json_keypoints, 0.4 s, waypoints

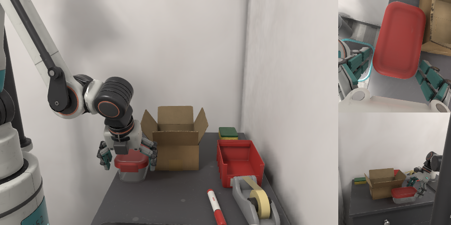R 410 57 56, -1 48 -88, 100 1 0, 115. Camera 578 -648 425, -7 95 -29, 100 7 -2
{"arm": {"points": [410.7, 0.1, 161.9, 342.3, 56.8, 56.6, 477.8, 58.0, 56.4]}}

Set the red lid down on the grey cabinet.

{"arm": {"points": [410.6, 18.6, 184.0, 342.5, 75.7, 78.7, 477.9, 76.8, 78.8]}}
